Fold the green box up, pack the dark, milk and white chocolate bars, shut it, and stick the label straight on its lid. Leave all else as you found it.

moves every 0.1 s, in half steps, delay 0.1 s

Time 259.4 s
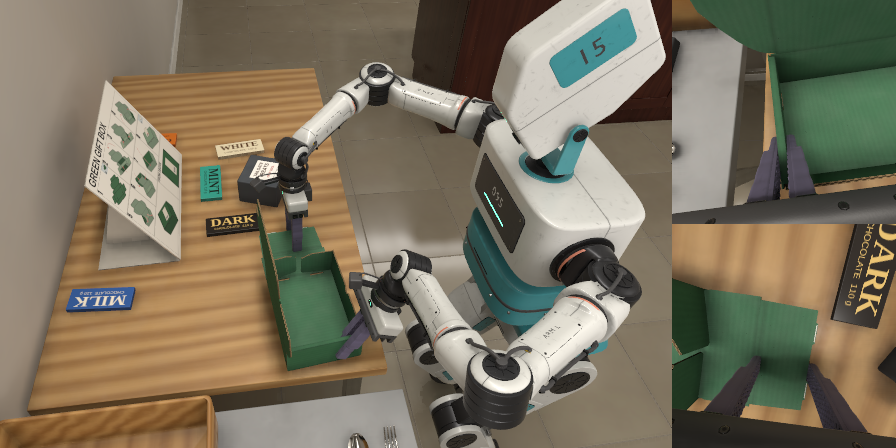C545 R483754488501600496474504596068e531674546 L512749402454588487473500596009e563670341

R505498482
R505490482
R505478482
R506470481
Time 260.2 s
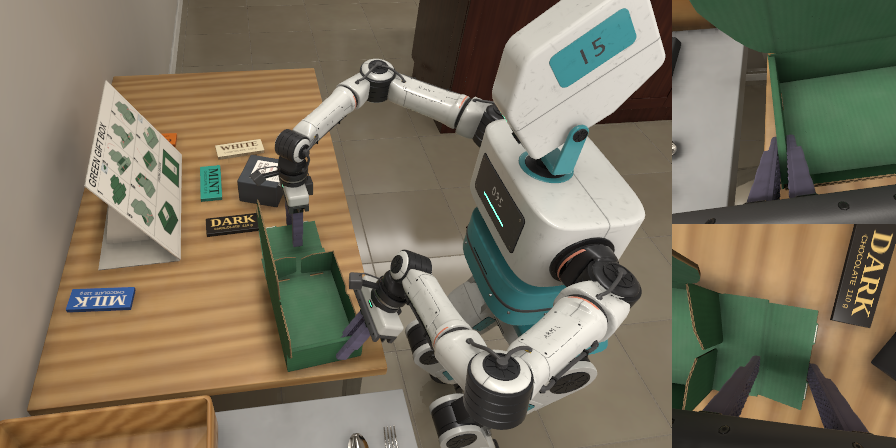C545 R484746485500600497474503596068e531670545 L512749402455588487473501596009e563670341

R513476458
R511488463
R507500474
R505506484
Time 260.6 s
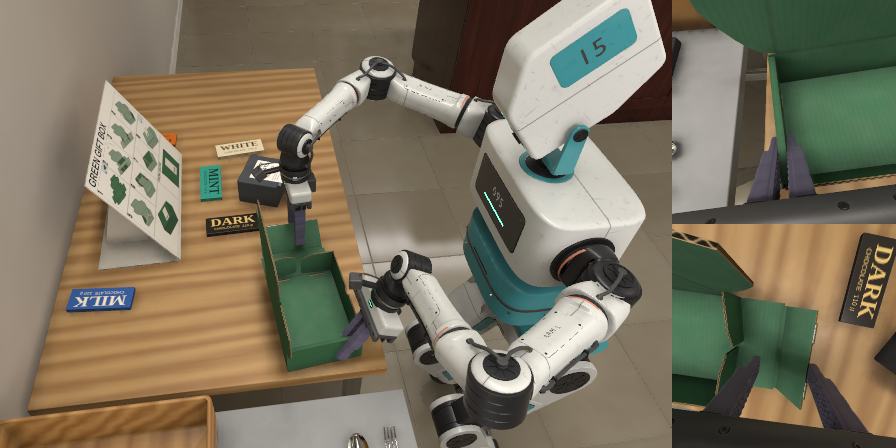C545 R485739479500600497474503597068e530667541 L512749402455588487473501596009e563670341

hold
hold
R500516500
R497520513
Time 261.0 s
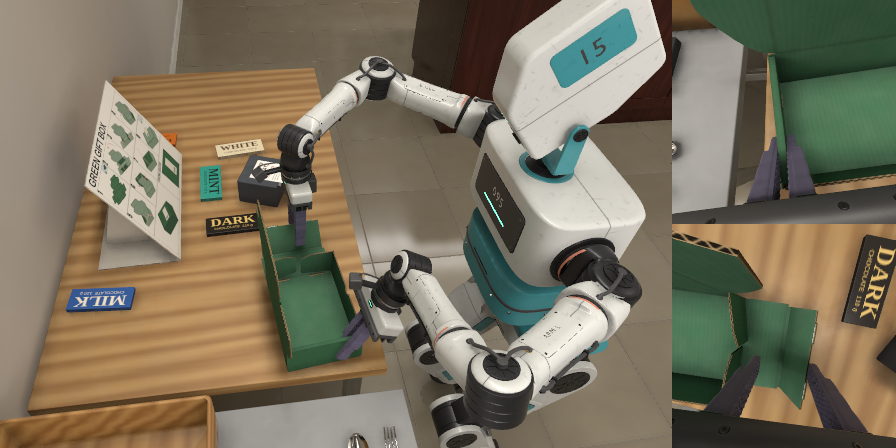C545 R485738479500600497474503596067e530667541 L512749402455588487473501596009e563670341

R492510533482498500500
R486502549470498502500
R487524551458498501500
R493550530456498502500
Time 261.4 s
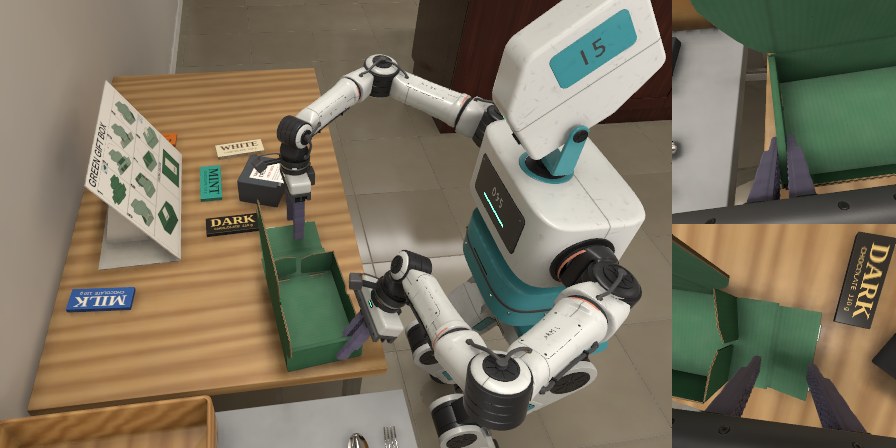C545 R484739486499599486473513595066e534670551 L512749402455588487473500596009e563670341

R501544488471498501500
R511520450488500499500
R516498438497500499500e484492481 Le496506504
R518484442 L502514504
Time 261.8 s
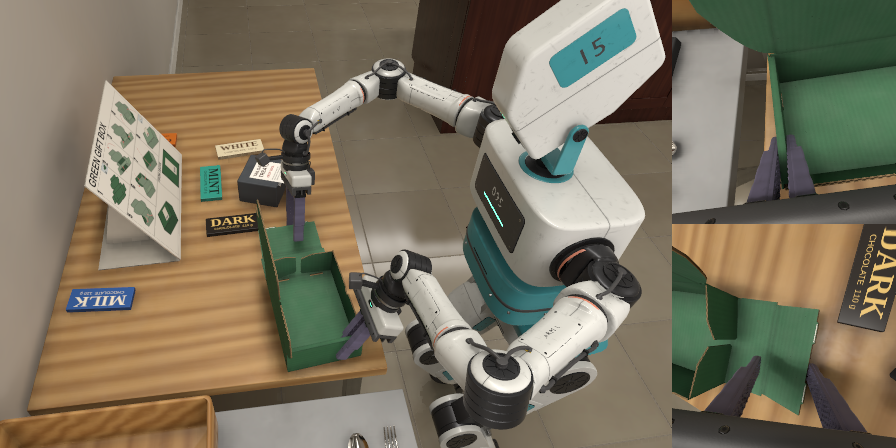C545 R484747485499594465472533590068e540678559 L512749402455588486473501596009e563670341

R519476444
R514472455
R510464466
R507460470
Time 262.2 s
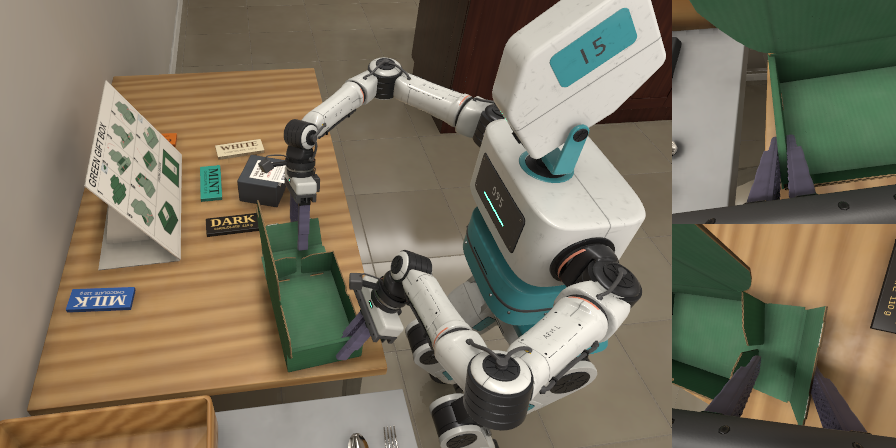C545 R487742474499594465472534590066e537675555 L512749402455588487473501596009e563669341

R508456462
R513454454500500500500
R515460444504500503500
R516470438509500505500
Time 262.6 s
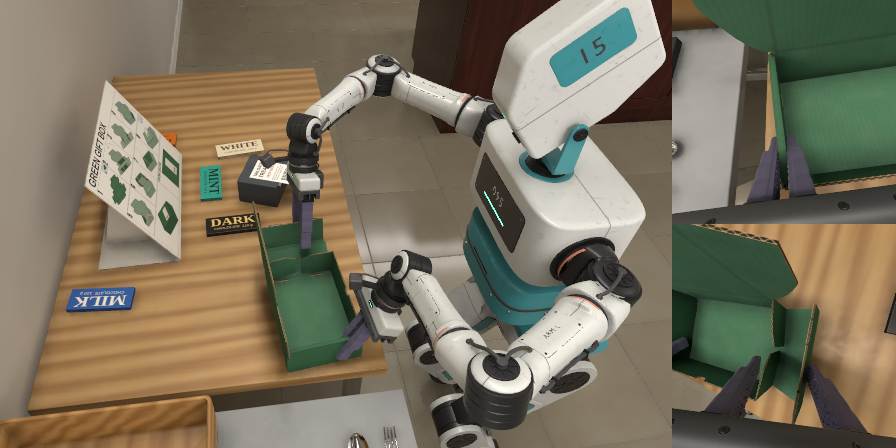C545 R489732467499594465472533590066e534670551 L512749402455588487473501596009e563669341

R516482434512502505500
R517494431514502506500e477468431
R517506431514502506500e479472426
R516516434514502506500e482482427
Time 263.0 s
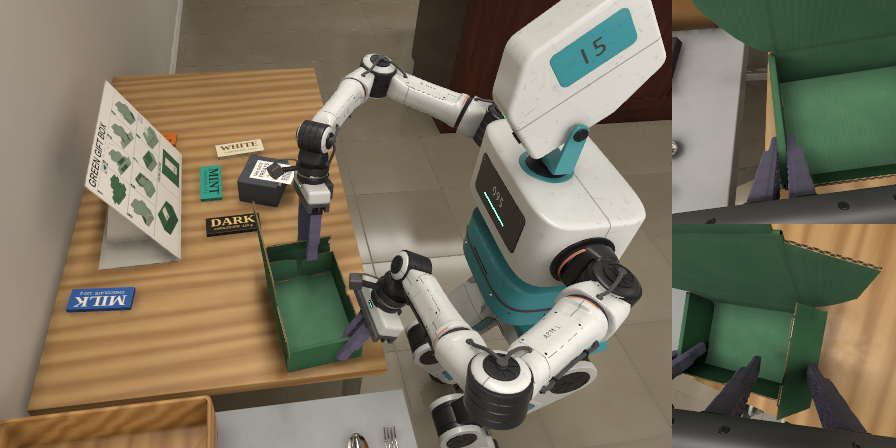C545 R493727453495596474471524593066e529664538 L512749402455588487473501596009e563670341

R512520447512502505500e486492440
R509518460506498504500e491496455
R510512479503478501500
R513508498504454498500
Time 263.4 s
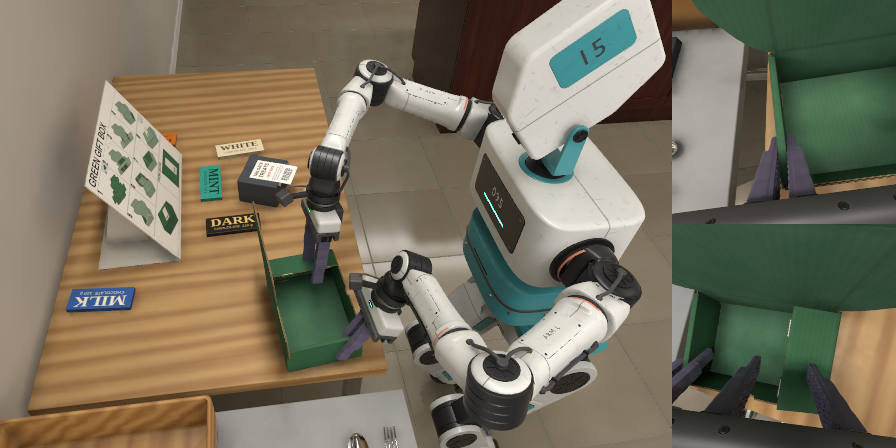C545 R496730441490598483471513595066e526661524 L512749402455588487473501596009e563670341

R515506513505430497500
R517508521508412498500
R515508526510406497500
R512506530510404497500
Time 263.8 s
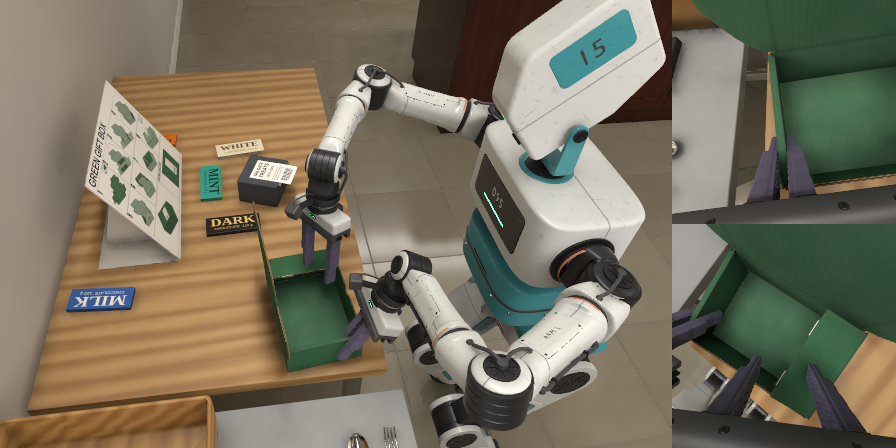C545 R500730442499599485429510570065e525663523 L512749402455588487473501596009e563670341

R510506533511402499500
R506506535512402501500
R501506533512402501500
R494504532512404501500e499496489
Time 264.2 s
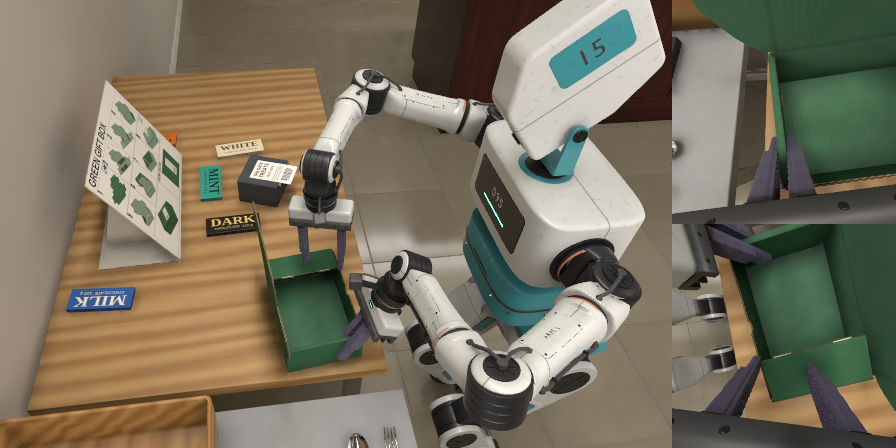C545 R503731449506600496400506505066e525665522 L512749402455588487473501596009e563670341

R486504531512404501500
R484504530513404503500
R481504525511404504500
R477504520509402505500
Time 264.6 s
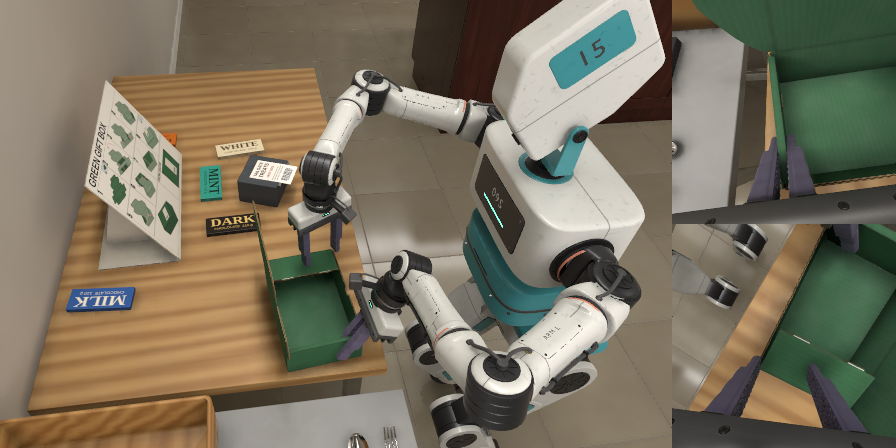C545 R500731455502600507422506437066e525665521 L512749402455588487473501596009e563670341

R472504516504402504500
R470506512501404506500
R470508506497406508500
R472514498495416509494e505508533
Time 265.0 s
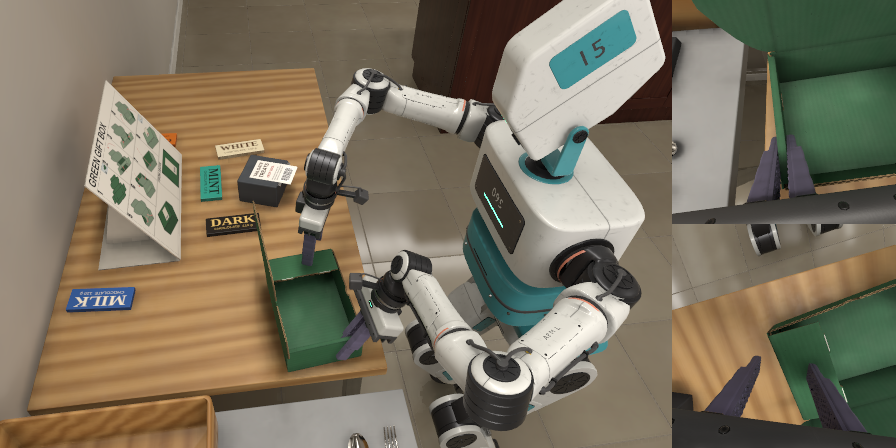C545 R495731459490599507484506401066e525666525 L512749402455588487473501596009e563670341

R485526492493446508500
R496538487491478509500
R501538488493494508500
R503530492497498508483
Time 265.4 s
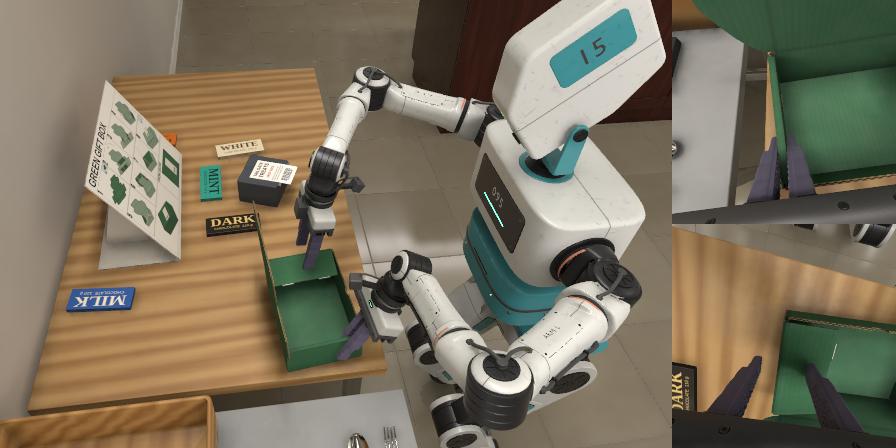C545 R491736457482598496526501403060e526669531 L512749402455588487473501596009e563670341

R502522495497500508500
R499520498497502508488
R498522501498502510500
R498524501497500513490
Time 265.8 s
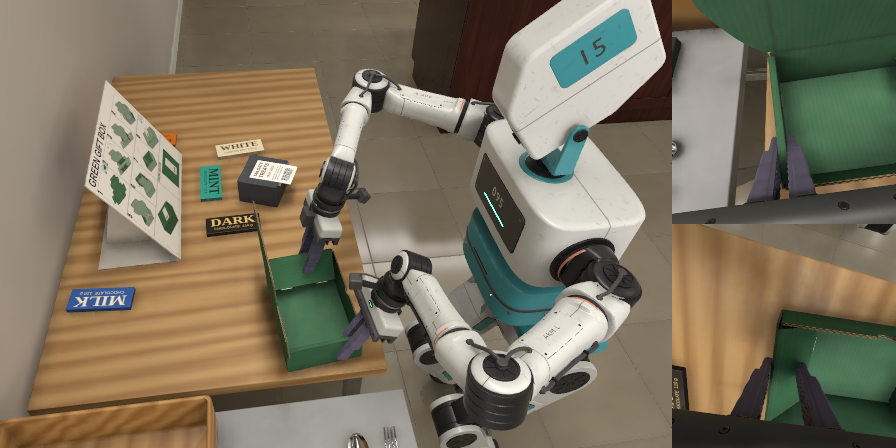C545 R492740455475597493527500404032e526671533 L512749402455588487473501596009e563670341

R497526504495500516490
R499530503493500517483
R498528505495500516500
R499532507495500516500
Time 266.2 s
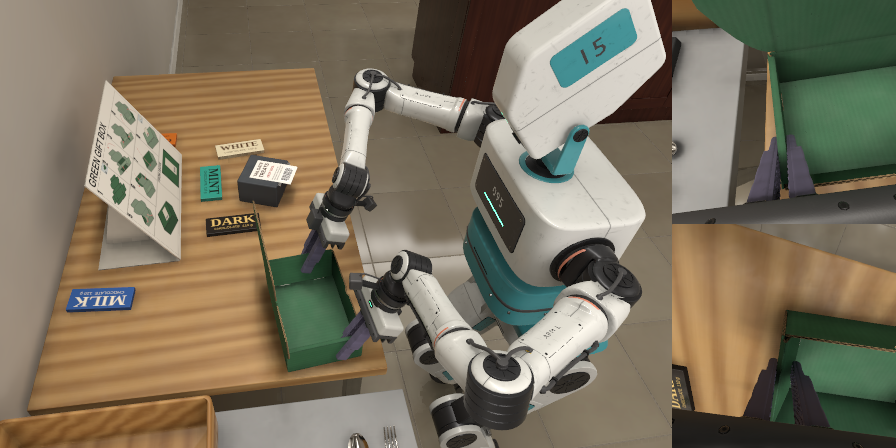C545 R491744457463592490527500404018e527673537 L512749402455588487473501596009e563670341

R499534507495500513500
R499532507496500511495 L502514504502500499531
R499526507497502504495 L502510504
R499524507501502497500 L502508504
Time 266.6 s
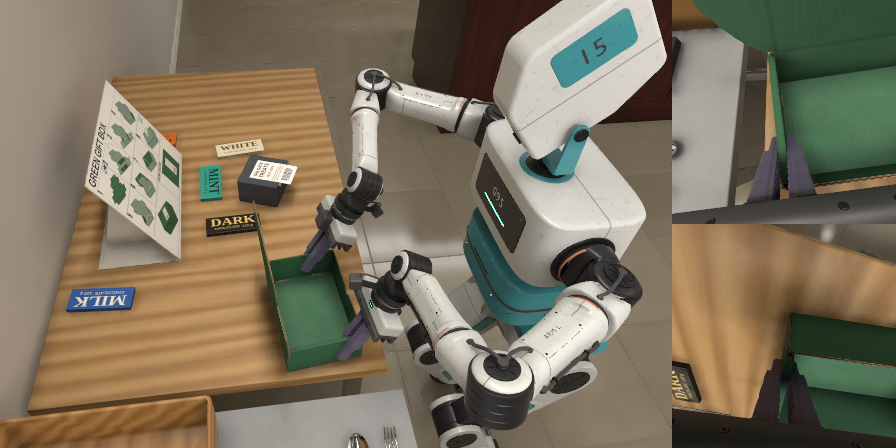C545 R490746458451586486527500404009e529675541 L512749402455588487473500596009e563670341

L502504504
L497498504
L496496502
R500520504
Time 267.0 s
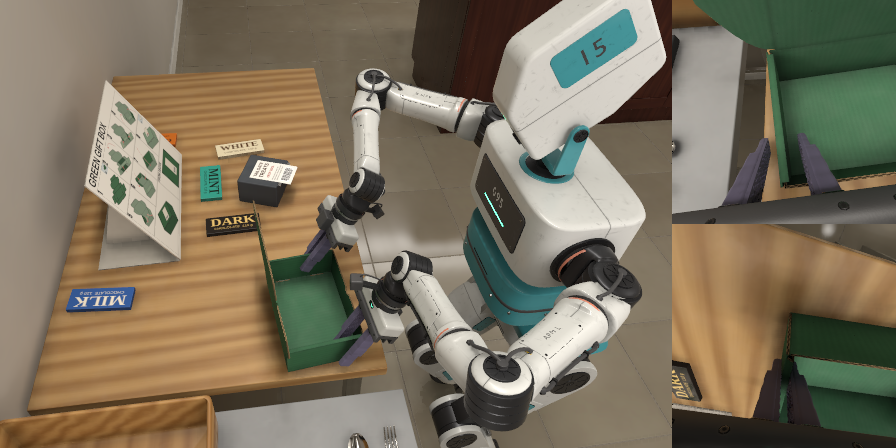C545 R490746458450585486527500404008e529675542 L513749402455588487473500596040e563670341

R500518504
R500516504 L501496502
L513474505
L526448507
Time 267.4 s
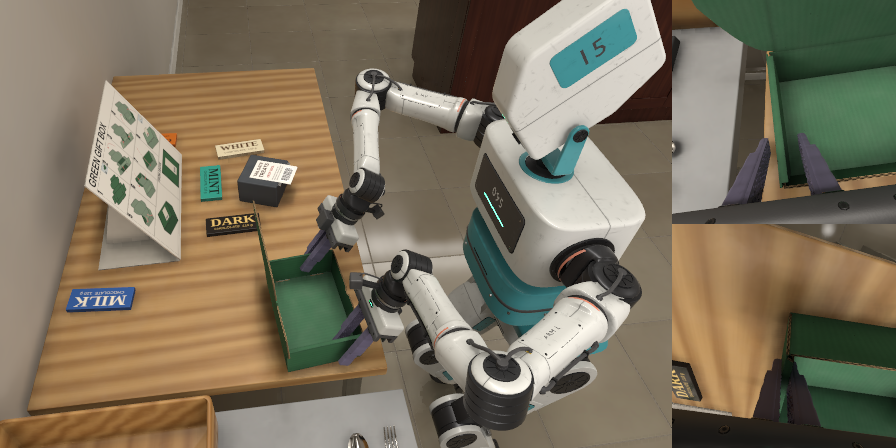C545 R490746458450585486527500404008e529675541 L513748402455588487473500596040e563669341

L539420512
L542404517
L507418532508504494500e510454506
L464446549516508488460
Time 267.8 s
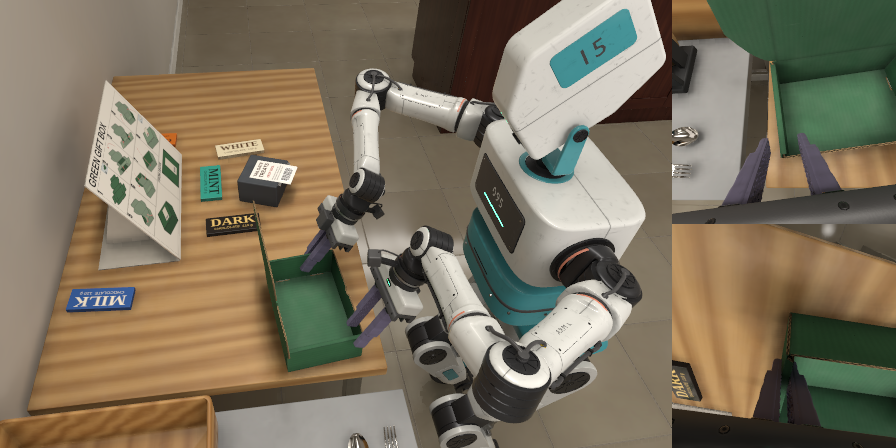C545 R490746458450585486527500404008e529675541 L521732405454588488473499596040e566661341

L428476567524508481500
L413496581531510478500
L412506593533508477500
L417508599531506478500
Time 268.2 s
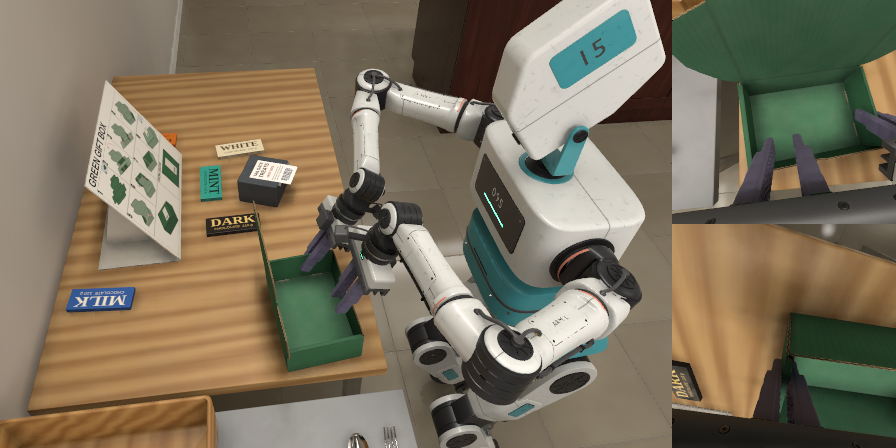C545 R490746458450585486527500404008e529676541 L508724419466594506478486597016e561660346

L424510604527504478500
L432512605523502480500
L441518598519502484500
L453526586514502488500
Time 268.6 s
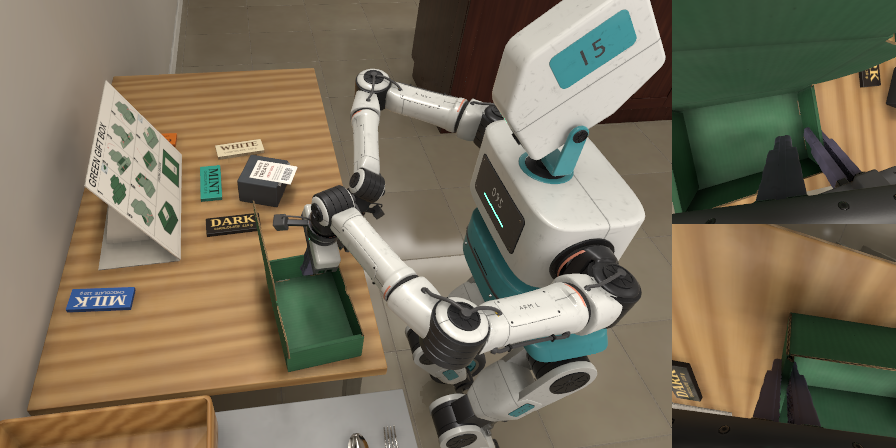C545 R490746458450585486527500404008e529676541 L494725438482595524477472593000e549668365

L467528563508500494500
L479526544503498496500
L488516521
L496508506
